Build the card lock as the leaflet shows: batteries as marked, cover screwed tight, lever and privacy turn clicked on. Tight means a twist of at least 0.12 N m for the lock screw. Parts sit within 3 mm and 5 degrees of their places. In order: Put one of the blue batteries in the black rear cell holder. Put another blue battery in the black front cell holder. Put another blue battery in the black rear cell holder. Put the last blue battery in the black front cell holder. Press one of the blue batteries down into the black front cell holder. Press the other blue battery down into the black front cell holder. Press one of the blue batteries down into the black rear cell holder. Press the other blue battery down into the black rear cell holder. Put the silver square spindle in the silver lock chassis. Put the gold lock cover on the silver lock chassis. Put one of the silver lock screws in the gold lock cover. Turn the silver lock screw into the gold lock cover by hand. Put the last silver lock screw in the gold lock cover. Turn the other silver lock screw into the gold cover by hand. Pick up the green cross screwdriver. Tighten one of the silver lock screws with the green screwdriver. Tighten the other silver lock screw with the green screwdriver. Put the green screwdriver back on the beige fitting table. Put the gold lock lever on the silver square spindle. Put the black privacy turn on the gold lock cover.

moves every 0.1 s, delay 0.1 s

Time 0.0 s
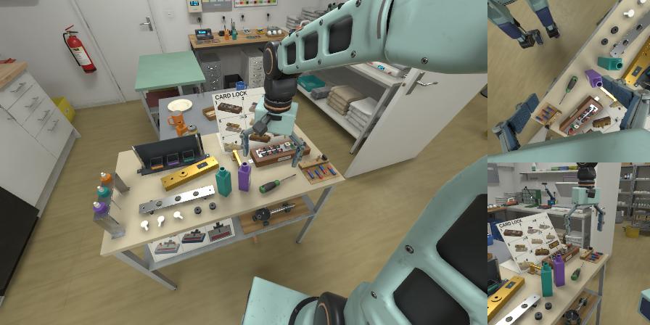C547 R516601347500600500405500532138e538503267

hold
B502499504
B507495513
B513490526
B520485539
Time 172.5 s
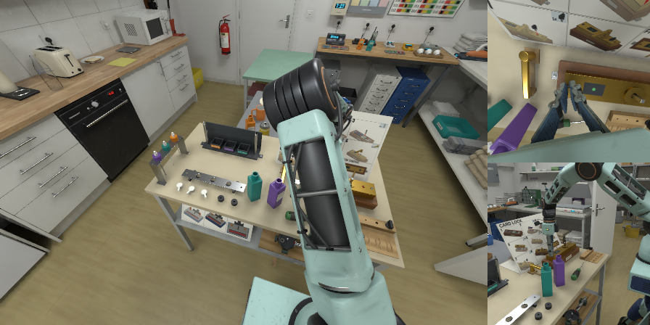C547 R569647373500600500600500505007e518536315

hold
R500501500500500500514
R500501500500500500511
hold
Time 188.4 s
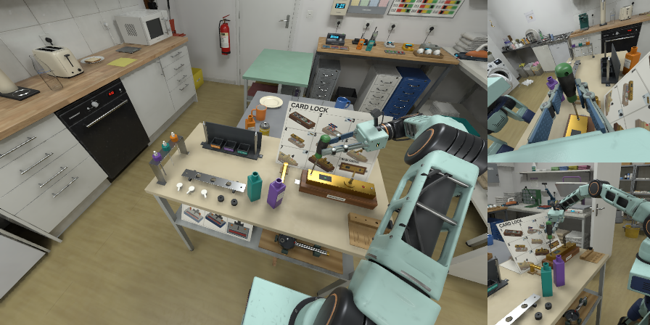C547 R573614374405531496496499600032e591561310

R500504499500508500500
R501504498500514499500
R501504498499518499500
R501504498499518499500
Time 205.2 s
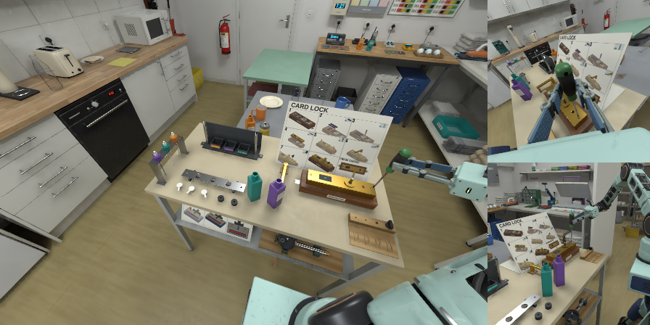C547 R630613351439533572576500565033e607541271

R498504502
R499504502
R500505501
hold
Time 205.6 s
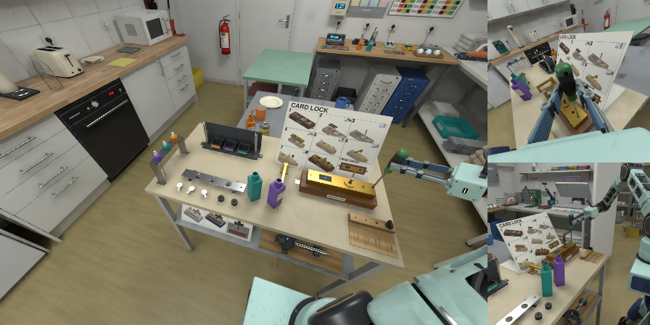C547 R629614352439533572576501565033e607541271

R500505500499500499500
hold
hold
hold
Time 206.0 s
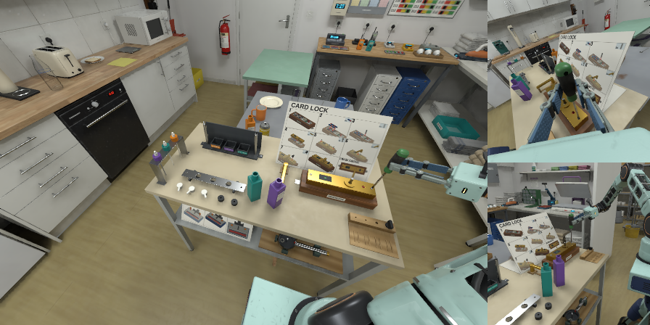C547 R629614352439533572576500565033e607541271

R500505501499501500500
R500505501499507499500
R499504499499514499500
R499504498499516499500
R500504498499516500500
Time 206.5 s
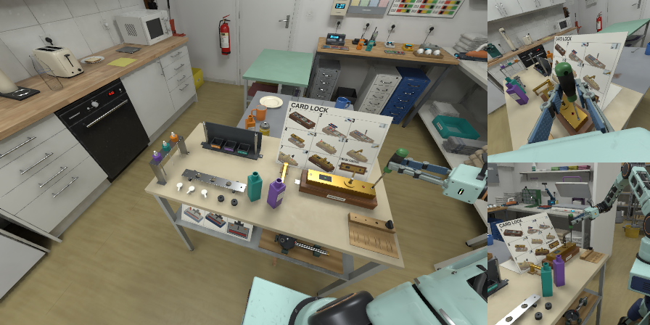C547 R629614352447532578583500556033e604536269

R500504498498516500500
R499504498498516500500
R499504498498516500500
R499504498498516500500
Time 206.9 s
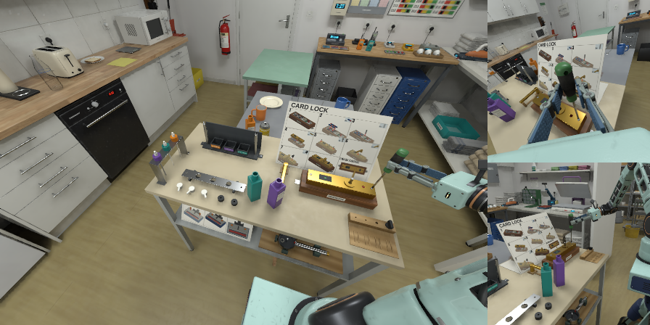C547 R628614351468532589594500533032e597527265

R499503499498516500500
R498503499498516500500
R499503499498516501500
R499503499499516501500
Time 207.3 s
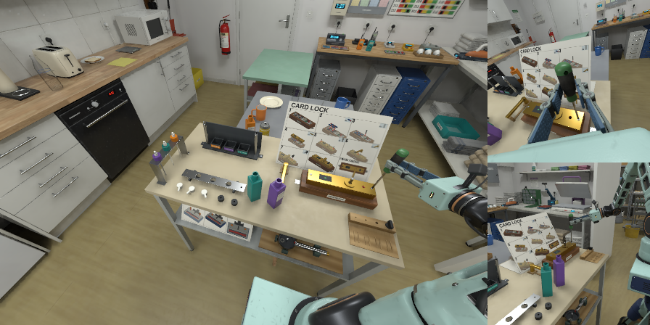C547 R627614351492532594600499509033e589520262

R498503499499516501500
R498503499498517502500
R498503499498517502500
R498504499499515502500
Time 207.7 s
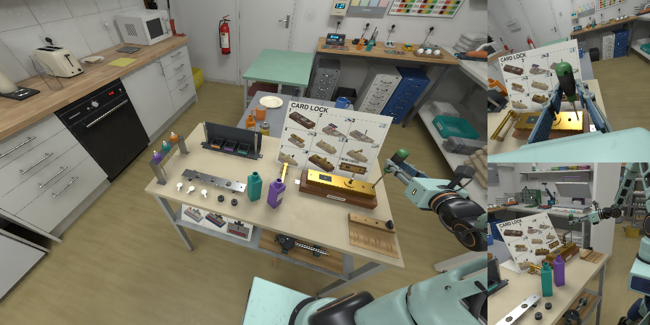C547 R627614351515532594599499484033e582515262

R499504499499509502500
R500504499499504502500
hold
hold
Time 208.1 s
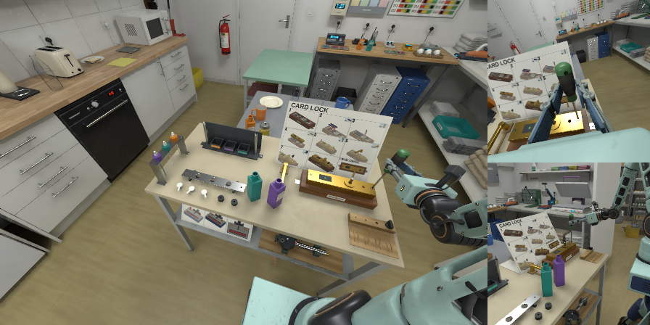C547 R626614350528532591596499471032e578513264

R499500499
R499495500
R500484501498500501500
R499472504498497501500
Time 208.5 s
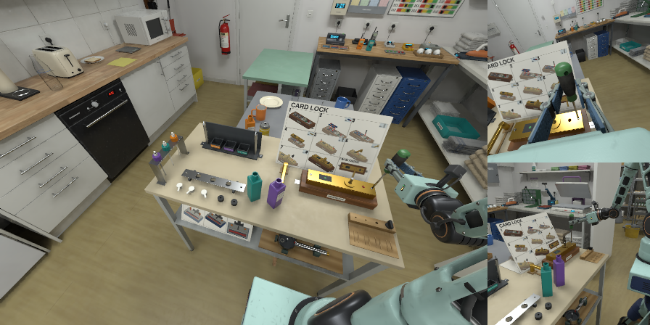C547 R626614350528533590596500470033e576512263

R497471507494492502500
R495481511488487502500
R492490513485484502500
R487496512484483501500
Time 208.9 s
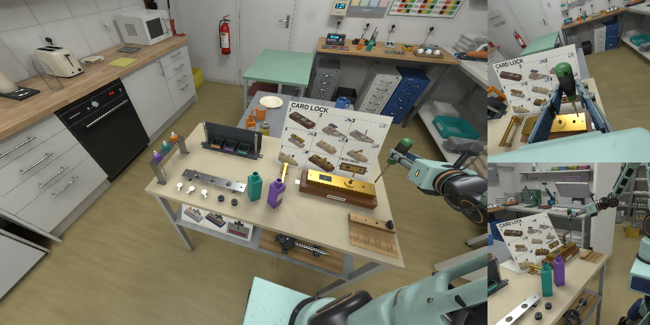C547 R625603354516544588598500482033e566507259

R480501509483483499500
R474505506483483497500
R468507503484482496500
R463508500484481496500
